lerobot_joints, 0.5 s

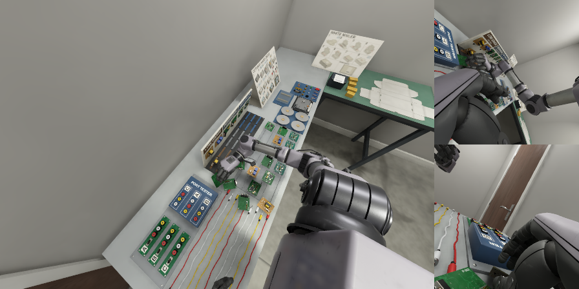R joints -14 44 89 124 -73 -92, 317 -299 35, 7 63 -77, 34 72 61, 18, tips 15 30 125, 22 64 125, 5 63 125, -11 40 66, -27 38 60. L joints -52 23 141 109 -74 12, 65 53 235, -60 -77 22, -75 64 19, 96, tips 15 12 123, 26 -105 124, 5 -106 125, -16 -106 122, -40 -102 103. Torso joints 563. Base. Head -57 57. Camera 198 -59 805, 29 -46 -84, -84 -54 0
{"right_j1.pos": -14.4, "right_j2.pos": 44.3, "right_j3.pos": 88.6, "right_j4.pos": 123.9, "right_j5.pos": -72.7, "right_j6.pos": -92.2, "right_grip.pos": 19, "right_thumb_x.pos": 14.9, "right_thumb_y.pos": 30.2, "right_thumb_z.pos": 124.6, "right_index_x.pos": 21.9, "right_index_y.pos": 63.7, "right_index_z.pos": 125.5, "right_middle_x.pos": 5.0, "right_middle_y.pos": 63.3, "right_middle_z.pos": 125.5, "right_ring_x.pos": -11.3, "right_ring_y.pos": 40.0, "right_ring_z.pos": 66.4, "right_little_x.pos": -27.0, "right_little_y.pos": 37.5, "right_little_z.pos": 60.0, "left_j1.pos": -51.6, "left_j2.pos": 23.2, "left_j3.pos": 140.5, "left_j4.pos": 108.8, "left_j5.pos": -74.4, "left_j6.pos": 12.1, "left_grip.pos": 100, "left_thumb_x.pos": 15.1, "left_thumb_y.pos": 12.0, "left_thumb_z.pos": 123.1, "left_index_x.pos": 25.9, "left_index_y.pos": -105.4, "left_index_z.pos": 124.4, "left_middle_x.pos": 5.0, "left_middle_y.pos": -106.2, "left_middle_z.pos": 125.3, "left_ring_x.pos": -16.1, "left_ring_y.pos": -106.4, "left_ring_z.pos": 121.7, "left_little_x.pos": -39.7, "left_little_y.pos": -102.0, "left_little_z.pos": 103.2, "t1.pos": 563.0, "forward.pos": 0.0, "left.pos": 0.0, "turn_left.pos": 0.0, "pan.pos": -57.3, "tilt.pos": 57.2}

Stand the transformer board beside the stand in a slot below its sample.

{"right_j1.pos": -14.2, "right_j2.pos": 43.6, "right_j3.pos": 88.4, "right_j4.pos": 123.1, "right_j5.pos": -72.8, "right_j6.pos": -92.1, "right_grip.pos": 13, "right_thumb_x.pos": 14.9, "right_thumb_y.pos": 34.2, "right_thumb_z.pos": 124.6, "right_index_x.pos": 21.4, "right_index_y.pos": 60.2, "right_index_z.pos": 125.5, "right_middle_x.pos": 5.0, "right_middle_y.pos": 59.8, "right_middle_z.pos": 125.5, "right_ring_x.pos": -11.3, "right_ring_y.pos": 39.8, "right_ring_z.pos": 66.8, "right_little_x.pos": -27.1, "right_little_y.pos": 36.8, "right_little_z.pos": 59.5, "left_j1.pos": -51.6, "left_j2.pos": 23.2, "left_j3.pos": 140.5, "left_j4.pos": 108.8, "left_j5.pos": -74.4, "left_j6.pos": 12.1, "left_grip.pos": 100, "left_thumb_x.pos": 15.0, "left_thumb_y.pos": 11.9, "left_thumb_z.pos": 123.1, "left_index_x.pos": 25.9, "left_index_y.pos": -105.4, "left_index_z.pos": 124.4, "left_middle_x.pos": 5.0, "left_middle_y.pos": -106.2, "left_middle_z.pos": 125.3, "left_ring_x.pos": -16.1, "left_ring_y.pos": -106.4, "left_ring_z.pos": 121.7, "left_little_x.pos": -39.7, "left_little_y.pos": -102.0, "left_little_z.pos": 103.2, "t1.pos": 563.0, "forward.pos": 0.0, "left.pos": 0.0, "turn_left.pos": 0.0, "pan.pos": -57.2, "tilt.pos": 57.2}
